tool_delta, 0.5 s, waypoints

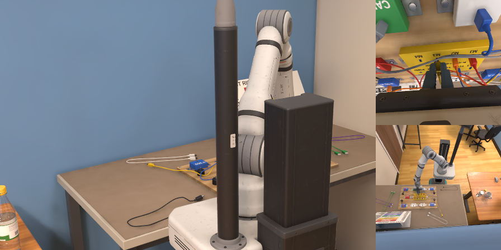R 254 692 1823, -30 83 47, -85 -1 -52, 8. Base. Camera 1576, -1 29 96, 100 3 0

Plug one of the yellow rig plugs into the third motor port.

R504500505500499500492 B500500500
